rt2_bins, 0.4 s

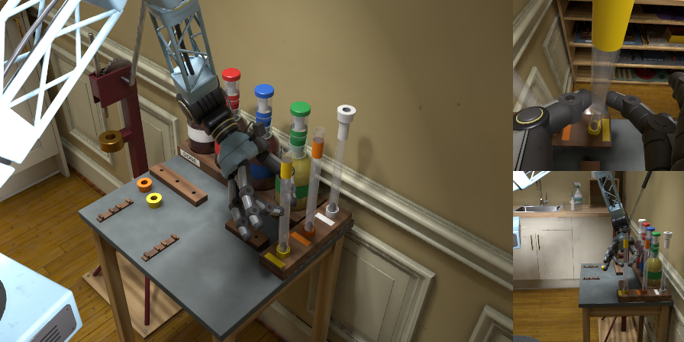R 635 -208 184, -22 -83 -51, -97 26 -1, 14, tips 0 -19 175, 30 95 176, 0 18 177, -30 94 176. Camera -108 -548 935, 68 37 -63, 49 -87 1

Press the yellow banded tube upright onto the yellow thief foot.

0 128 128 120 128 128 128 255 128 128 128 128 128 128 128 128 128 128 128 128
